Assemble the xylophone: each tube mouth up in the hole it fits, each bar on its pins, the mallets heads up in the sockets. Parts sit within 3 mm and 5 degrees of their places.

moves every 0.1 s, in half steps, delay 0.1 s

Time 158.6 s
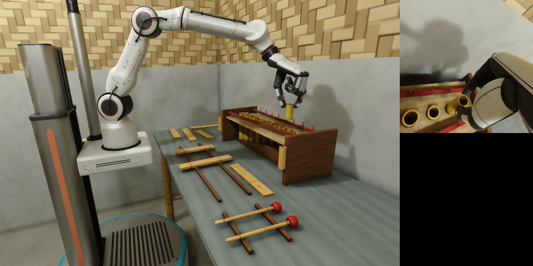C517 R585541463500600500592500460011t521545676i522589678m510564590r486560580l469560572e453462487

R520532435
R513532460
R506528481
R501514498
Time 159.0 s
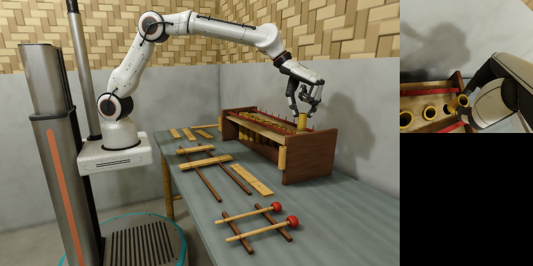C517 R590548450500600500592500460011t521545676i522589678m510564590r486560580l469560572e458466482

hold
hold
hold
hold
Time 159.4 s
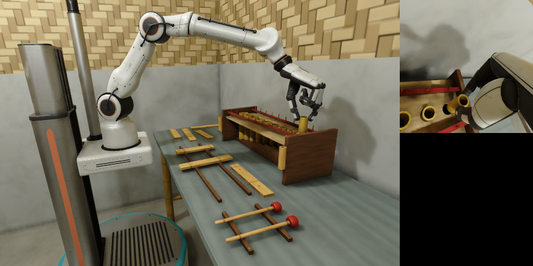C517 R590549450501600499592499460011t521545676i522589678m510564590r486560580l469560572e458466483

hold
R497498503
hold
R497498503
hold
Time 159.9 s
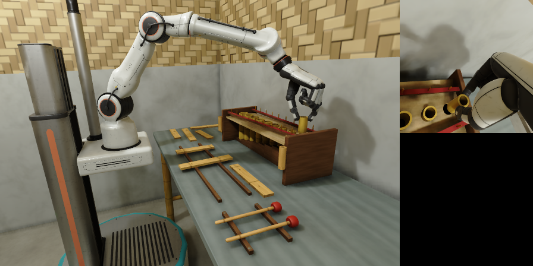C517 R590549450501600499592499460011t521545676i522589678m510564590r486560580l469560572e458466483

hold
hold
R498510499
R498522499501500498500
R498526499
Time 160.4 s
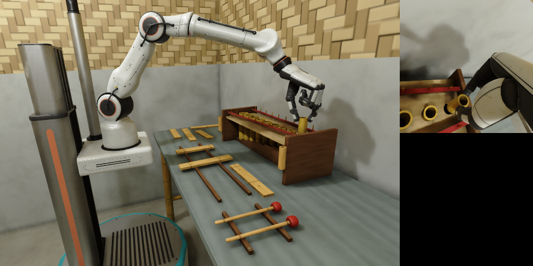C517 R590552450501600499592499460011t521545676i522589678m510564590r486560580l469560572e458466483

R498520499
R497518501
R497520501498500499500
R499530502
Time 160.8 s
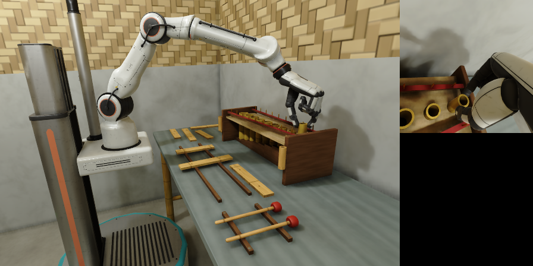C517 R590557450501600499592499460011t521545676i522589678m510564590r486560580l469560572e459467482

R499540502
R498540499
R498530499
R497514501
